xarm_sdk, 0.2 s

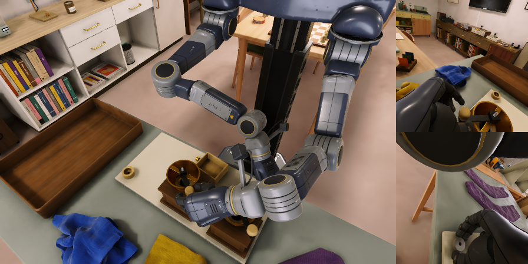R 423 172 827, 0 0 -100, 51 86 0, 24, tips 15 28 124, 24 67 125, 6 67 125, -10 41 66, -21 39 60. L 620 15 972, -35 -66 -67, -89 46 1, 19, tips 15 -23 124, 15 -71 125, 6 -43 74, -10 -40 66, -22 -40 59. Base. Camera 855 217 1515, -56 -40 -73, -55 84 -4
right.set_servo_cartesian([422.7, 171.8, 826.6, 179.9, -0.2, 149.7])
right.set_gripper_position(214)
right.move_thumb(15.0, 27.6, 124.2)
right.move_index(23.6, 66.7, 125.3)
right.move_middle(6.4, 66.9, 125.1)
right.move_ring(-9.7, 40.5, 65.8)
right.move_little(-21.4, 38.8, 59.7)
left.set_servo_cartesian([620.0, 15.0, 972.3, 179.5, -47.9, -117.2])
left.set_gripper_position(166)
left.move_thumb(15.2, -23.1, 124.1)
left.move_index(15.5, -70.7, 125.1)
left.move_middle(5.8, -43.1, 74.1)
left.move_ring(-10.1, -40.5, 65.9)
left.move_little(-21.5, -39.5, 59.4)
base.move(0.0, 0.0, 0.0)

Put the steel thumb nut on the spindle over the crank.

right.set_servo_cartesian([422.1, 171.9, 826.2, 179.9, -0.2, 149.7])
right.set_gripper_position(39)
right.move_thumb(15.0, 29.6, 124.2)
right.move_index(23.6, 65.7, 125.3)
right.move_middle(6.4, 65.9, 125.1)
right.move_ring(-9.7, 40.6, 65.9)
right.move_little(-21.3, 38.8, 59.8)
left.set_servo_cartesian([620.0, 15.1, 972.4, 179.5, -47.9, -117.2])
left.set_gripper_position(165)
left.move_thumb(15.3, -22.9, 124.1)
left.move_index(15.3, -70.7, 125.1)
left.move_middle(5.7, -43.1, 74.2)
left.move_ring(-10.1, -40.5, 65.8)
left.move_little(-21.3, -39.5, 59.5)
